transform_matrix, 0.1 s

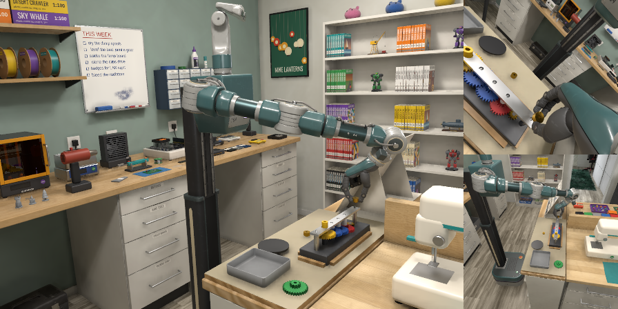R 566 20 132, -1 -1 -100, -99 -14 1, 13, tips 14 32 124, 24 61 126, 6 60 125, -10 43 56, -22 41 51. Base. Camera 990 -1192 550, -59 78 -20, 80 60 -5
matrix: 0.137 -0.991 -0.011 0.566 -0.991 -0.137 -0.005 0.020 0.004 0.011 -1.000 0.132; gripper: 0.013; thumb: 0.014 0.032 0.124; index: 0.024 0.061 0.126; middle: 0.006 0.060 0.125; ring: -0.010 0.043 0.056; little: -0.022 0.041 0.051
base: 0.000 0.000 0.000

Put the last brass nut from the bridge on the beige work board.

matrix: 0.136 -0.991 -0.010 0.566 -0.991 -0.136 -0.004 0.018 0.003 0.011 -1.000 0.136; gripper: 0.000; thumb: 0.014 0.041 0.122; index: 0.023 0.055 0.124; middle: 0.006 0.058 0.124; ring: -0.011 0.043 0.056; little: -0.021 0.041 0.051
